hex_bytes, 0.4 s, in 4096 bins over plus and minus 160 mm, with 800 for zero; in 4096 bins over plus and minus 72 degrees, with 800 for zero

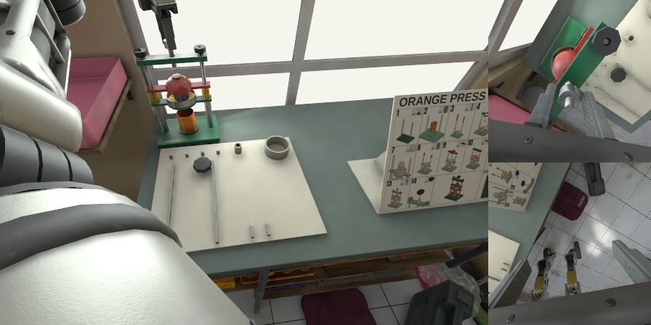R 466 133 131, 0 100 0, 75 0 -66, 110. L -197 229 631, 0 100 0, 51 0 -86, 36. Base. Head 41 48. Camera 540, 0 74 67, 100 0 0

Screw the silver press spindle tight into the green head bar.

8008008008008008000007FF7F980E802800938DDC800800800800800
